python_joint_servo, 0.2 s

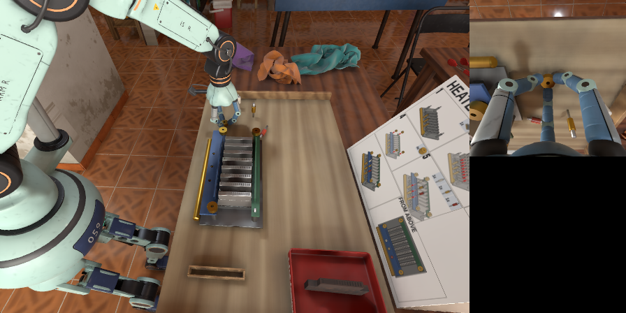R joints -39 32 92 -8 49 -15, 404 336 39, 0 0 -100, 53 85 0, 19, tips 0 -17 147, 16 9 147, -15 9 147. Torso joints 217. Base. Camera 488 -250 566, -6 63 -77, 100 5 -3
arm.servo_j([-0.673, 0.553, 1.600, -0.146, 0.853, -0.255])
arm.gripper.move(0.019)
arm.move_thumb(0.000, -0.017, 0.147)
arm.move_index(0.016, 0.009, 0.147)
arm.move_middle(-0.015, 0.009, 0.147)
torso.move(0.217)
base.move(0.000, 0.000, 0.000)

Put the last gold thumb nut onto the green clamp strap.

arm.servo_j([-0.675, 0.494, 1.583, -0.137, 0.926, -0.324])
arm.gripper.move(0.004)
arm.move_thumb(0.000, -0.010, 0.144)
arm.move_index(0.008, 0.003, 0.143)
arm.move_middle(-0.007, 0.004, 0.143)
